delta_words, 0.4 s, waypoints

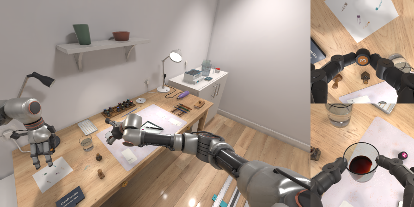R -255 565 553, -66 68 33, 20 -26 94, 40, tips 0 -30 145, 23 79 145, 0 27 146, -23 77 145. L -481 509 409, 0 100 0, -23 0 97, 15, tips 0 18 144, 23 -78 145, 0 -15 146, -23 -78 145. Base. Camera 1423, 0 53 85, 100 0 0

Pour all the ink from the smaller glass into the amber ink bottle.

R left 9 down 1 near 18 ccw 15 tipright 6 close 15t500513496i500499500m500480494r500500500 L right 0 close 15t500481492i500500500m500531483r500500500 B500500500
